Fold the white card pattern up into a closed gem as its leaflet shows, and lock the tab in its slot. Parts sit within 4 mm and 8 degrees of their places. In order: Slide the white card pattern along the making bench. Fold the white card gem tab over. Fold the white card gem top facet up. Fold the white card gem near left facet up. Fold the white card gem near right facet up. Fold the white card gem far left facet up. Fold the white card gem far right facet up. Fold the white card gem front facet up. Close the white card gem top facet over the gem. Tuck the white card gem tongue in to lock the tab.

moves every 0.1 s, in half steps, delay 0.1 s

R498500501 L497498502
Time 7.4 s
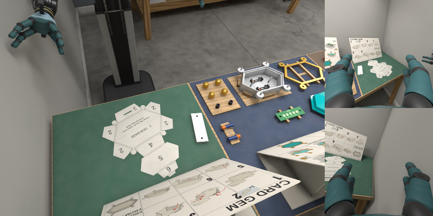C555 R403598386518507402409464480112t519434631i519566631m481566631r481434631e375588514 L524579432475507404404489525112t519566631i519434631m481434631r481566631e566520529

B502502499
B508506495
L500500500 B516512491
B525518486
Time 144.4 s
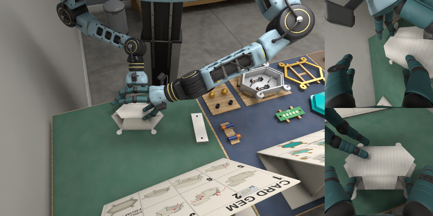C555 R481654365502571430400501497112t519408615i519593615m481569629r481438632e415603443 L481634350415553500553585506112t518565631i519435631m481435631r481565631e592575378

R497496504e505500513 L496500505
R497494506e507500521
R497490506498500501500r500500499e509500525 L497500504
R496488509m500496501r500498498
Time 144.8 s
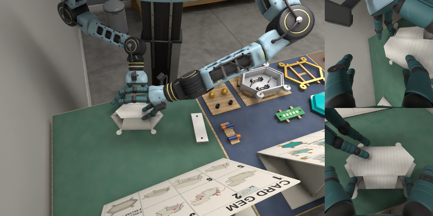C555 R480653365502571430400501497112t519408615i519593615m481568629r481440632e415603444 L480634350415553501553585506112t518565631i519435631m481435631r481565631e592575377

R498488513m500496501r500496497
R499488514
R501488518m500497501r500499500 Lr500501499
R499486523r500501501 Lr500501500
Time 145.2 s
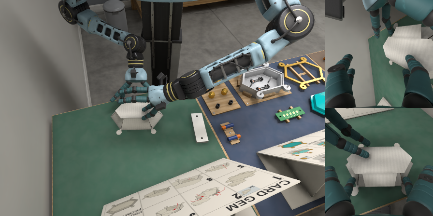C555 R480651367502571429400500497112t519408615i519593615m481564630r481436629e415603447 L480634350415553501553585506112t518565631i519435631m481435631r481565631e592575377

R500486525
Rm500499500r500502501
hold
hold
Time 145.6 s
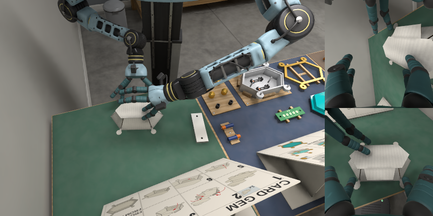C555 R480649370502571429400500497112t519408615i519593615m481563631r481438631e414602449 L480634350415553501553585506112t518565631i519435631m481435631r481566631e592575377

R501504493 L501498502t501501499
R499506487 Lr500500499
R501500497
R500492516
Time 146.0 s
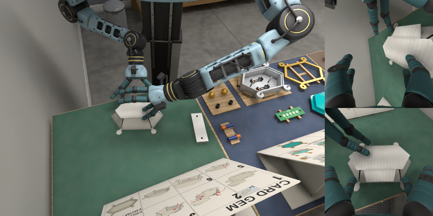C555 R480650369502570429400500498112t519408615i519593615m481563631r481438631e415602449 L480634350415553501553585506112t519565631i519435631m481435631r481565631e592575377

R499486531 L502500503t500501500
R499484535
R500490525
R502494515
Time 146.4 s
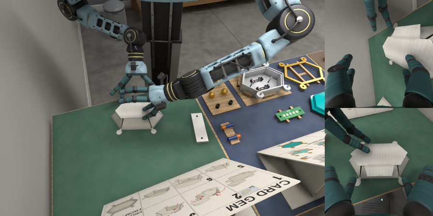C555 R480648373502571429400500497112t519408615i519593615m481563631r481438631e414601451 L481634350415553501553585506112t519565631i519435631m481435631r481565631e592575377

Lt499502500
hold
Lt499502499
hold
Lr500500501
Rt500504502i500495503m500493500r500507500
R499492503t500511506i500488507m500487500r500513500
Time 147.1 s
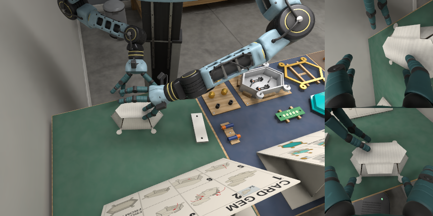C555 R480648374502571429400500498112t519408615i519593615m481563631r481438631e414601452 L481634350415553501553585506112t518565631i519435631m481435631r481565631e592575377

R500486504501500502500t500510506m500488500r500512500 Lt500503499r500501500
R498480505t500512508i500490506m500488500r500512500
R499478503t500512508i500489507m500488500r500512500
R501482497t500512507i500489507m500488500r500512500
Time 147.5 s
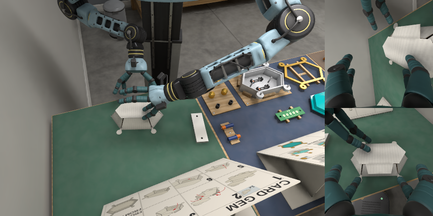C555 R480646374502571429400500497112t519420622i519581622m481550631r481451631e414601453 L481634350415553501553585506112t518565631i519435631m481435631r481565632e592575377

R501484490t500514506i500486508m500488500r500512500
R500490484t500513503i500487505m500488500r500512500e500506484
R501494481t500510502i500488503m500488500r500512500 Lr500501499
R500496479t500513500i500489501m500488500r500512500
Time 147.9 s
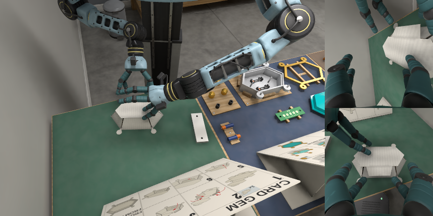C555 R480643374502571429400500497112t519434630i519569629m481537631r481463631e414601452 L481634350415553501553585506112t518565631i519435631m481435631r481565632e592575377

R501496481t500512500i500488500m500488500r500512500
R500498488t500512500i500488500m500489500r500505500 Lr500500499
Rt500512500i500489500m500495500r500505500 Lt501503499r500499500
Rt500512500i500489500m500496500r500504500
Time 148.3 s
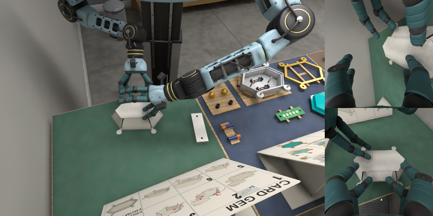C555 R480643370501571430400500498085t519451631i519553631m481522631r481478631e414602449 L481634350415553501553585506112t518565631i519435631m481435631r481566631e592575377

R500498500t500512500i500489500 Lr500500501
Rt500512500i500489500 L499500503
Rt500512500i500488500 Lt500503498
Rt500512500i500488500
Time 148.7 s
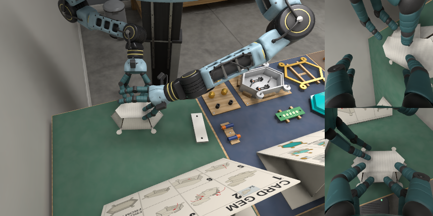C555 R480643369501571430400500498058t519466631i519540631m481518631r481481631e415602449 L481634350415553501553585506112t519565631i519435631m481435631r481566631e592575377

Rt500512500i500488500
Rt500505500i500488500
Rt500502500r500501500
Rt500504499i500494499m500493498r500507498
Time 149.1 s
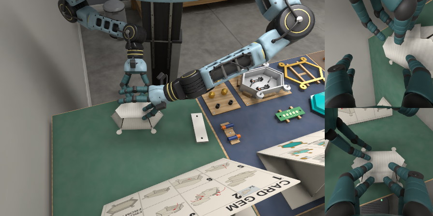C555 R480643369502571429400500498031t519480631i519526631m481518631r481482631e415602449 L480634350415553501553585506112t519566630i519435631m481435631r481566632e592575377

Rt500502500i500495500m500501500r500500499
Rt500503499i500495499m500496499r500504499 Lt500502500
Rt500499500i500497500m500503501r500497501
hold
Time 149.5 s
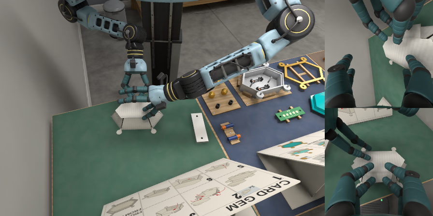C555 R480643369501571429400500498021t519482631i519519631m481516631r481485630e415602449 L480634350415553501553585506112t519566631i519435631m481435631r481566632e592575377

Rt500499501
hold
Rm500501500
R502498503
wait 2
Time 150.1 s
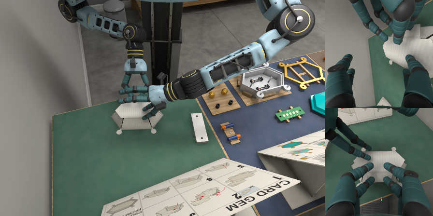C555 R480643370501571429400500498021t519482632i519518631m481518631r481482631e415602449 L481634350415553501553585506112t519565631i519435631m481435631r481566632e592575377

R499500503 L499500503500498500500t500503499
L498500505500496500500
hold
hold
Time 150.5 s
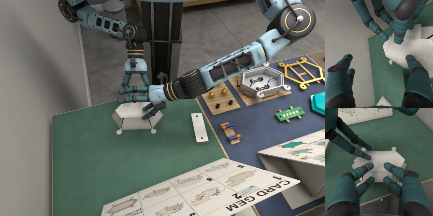C555 R480643370501571429400500498021t519482632i519518631m481518631r481482631e415602449 L480634350415553500553585507112t518566631i519435631m481435631r481566632e592574377

hold
hold
R498506497500498500500
R495514496500496500500 Lt501502499
R495516496
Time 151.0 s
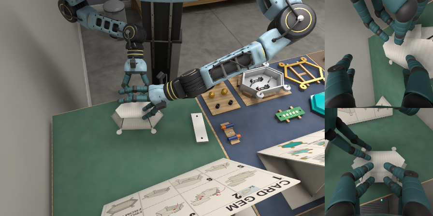C555 R480643369502571429400500497021t519482632i519518631m481518631r481482631e415602449 L480634351415553499553585507112t518566631i519435631m481435631r481566632e592574377

R497516502
R499514503499498498500 L500500504
R500512504 L498502505t500501499
R499512503
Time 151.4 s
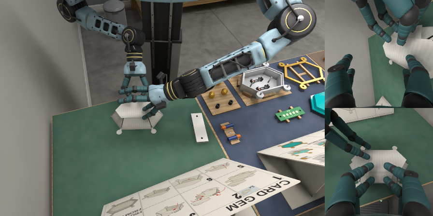C555 R479646369503571429400500495021t519482632i519518631m481518631r481482631e414602449 L480634351415553499553585507112t519566631i519435631m481435631r481566632e592574377

R501512502500500500500
R500512500 L498500505r500500499
R499510498
R499508498 Lr500501499
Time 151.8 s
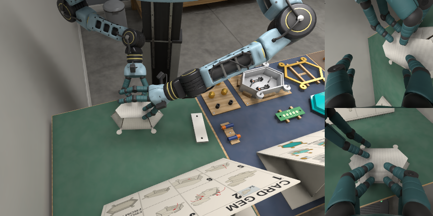C555 R479648369503571429400500495021t519482632i519518631m481518631r481482631e414602449 L480634351415553499553585507112t519565631i519435631m481435631r481565631e592574377

R501506497
R501506497
hold
R501504497r500499500
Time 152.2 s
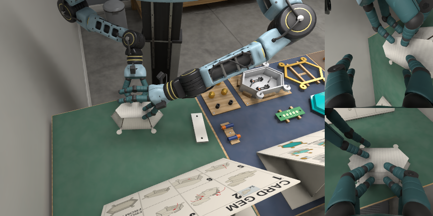C555 R479649369503571429400500495021t519482632i519518631m481518631r481483631e414602449 L480634351415553499553585506112t518566631i519435631m481435631r481565631e592574377

R500506496 Lt501501500
R499506494
R501506493
R501504493
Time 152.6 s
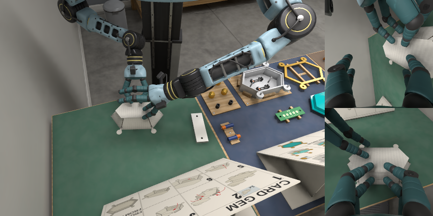C555 R479649368503571430400500495021t519482632i519518631m481518631r481482631e414602449 L480634351415553499553585506112t519566631i519435631m481435631r481565631e592574377

R501504493m500501501r500499501
Lr500502500
Rr500498501
Lt499500500
Lt499499501
Lt499499500
Lt500499500
hold
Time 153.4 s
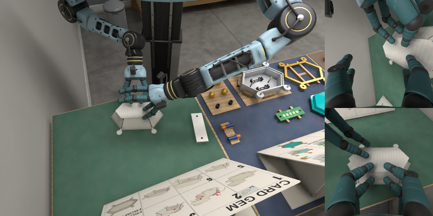C555 R480649368503571430400500495021t519482632i519518631m481518631r481483631e414602448 L481634351415553499553585506112t518566631i519435631m481435631r481565632e592574377

Rr500497501 Lr500502499
R499502498t500489500i500512500m500514501r500484501 L499500503503498501500
R498496505t500488500m500517501r500481501 L503498501
R499488514m500519501r500480501 L506492499
R499484523m500514500r500485500e487490510 L511484496
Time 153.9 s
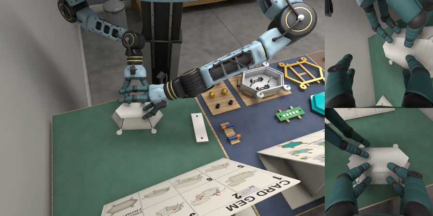C555 R479649368503571430400500495040t519472632i519527631m481528632r481471631e414602449 L481634351415553499553585506112t519565631i519435631m481435631r481565631e592573377

R501472534m500502500r500497500 L513476495r500500499
R498458542m500496500r500505500 L515474494r500499500
R499446547m500494500r500507500 L522468494500498500500
R498440549 L540462494500496500500
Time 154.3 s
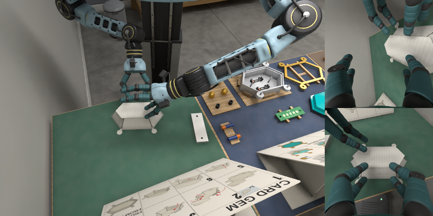C555 R479644374504571429400500495044t519470632i519530631m481533632r481466632e412600451 L483631349415553499553585507112t519565631i519435631m481435631r481566631e594572377

R499448539 L554452495500496500500
R500466525 L562448495500494500500
L552456498
R500496504 L531472499
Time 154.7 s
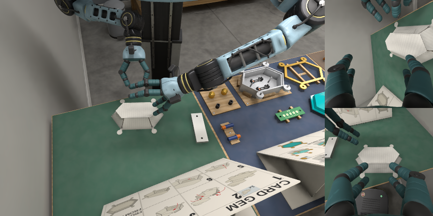C555 R479636379504571429400500495044t519470632i519530631m481531632r481469631e410598455 L492623348416553496553584509112t519565631i519435631m481435631r481566631e602567380

hold
L503498501
hold
hold
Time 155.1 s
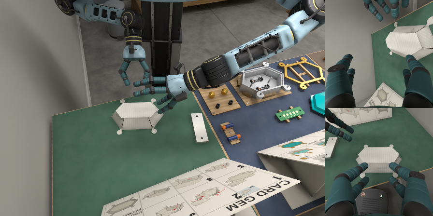C555 R479636379503571429400500495044t519470632i519530631m481531632r481469631e410598456 L495621348416553496553584509112t519565631i519435631m481435631r481566631e605565382

hold
hold
hold
hold
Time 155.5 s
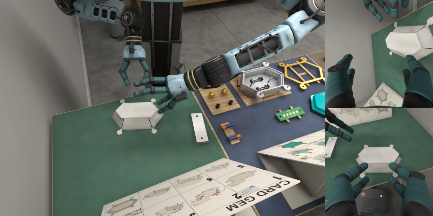C555 R479636380503571429400500495044t519470632i519530631m481531632r481469631e410598456 L495621348415553496553585509112t519565631i519435631m481435631r481566631e606565382

hold
hold
hold
hold
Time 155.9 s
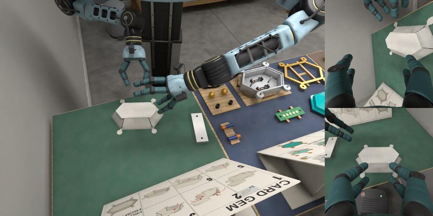C555 R479636379503571429400500495044t519470632i519530631m481531632r481469631e410598456 L495621348415553496553584509112t519565631i519435631m481435631r481566631e606565382

done
